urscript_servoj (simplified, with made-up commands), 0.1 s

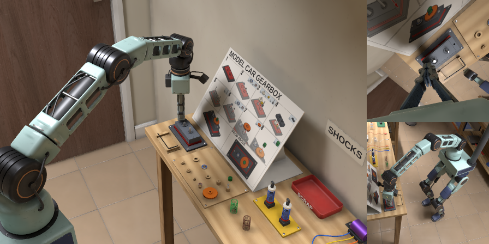R joints -13 63 5 50 -5 67 -123, 680 172 56, 0 0 -100, -65 -76 0, 0. Torso joints 362. Base. Camera -190 -873 1104, 50 60 -62, 76 -65 -1
servoj([-0.2216, 1.1061, 0.0901, 0.8682, -0.0882, 1.1723, -2.1436])
rq_move(255)
set_torso([0.362])
set_base([0.000, 0.000, 0.0000])

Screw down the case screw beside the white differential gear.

servoj([-0.1903, 1.1114, 0.1658, 0.8690, -0.1626, 1.1731, -2.5570])
